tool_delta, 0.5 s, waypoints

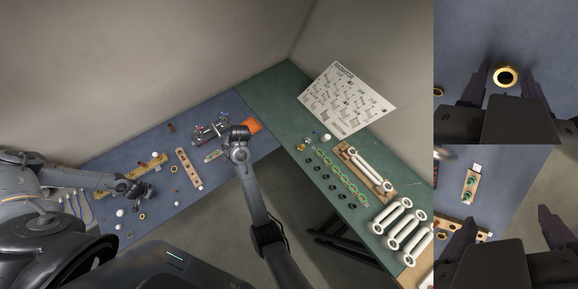R 82 712 236, 0 100 0, 93 0 -37, 94. L -386 925 54, 0 100 0, 94 0 -33, 51. Base. Head 22 69. Camera 943, 0 93 36, 100 0 0

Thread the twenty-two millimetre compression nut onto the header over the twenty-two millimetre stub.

R500500500 L501500504500500500460 B500500500 E501500
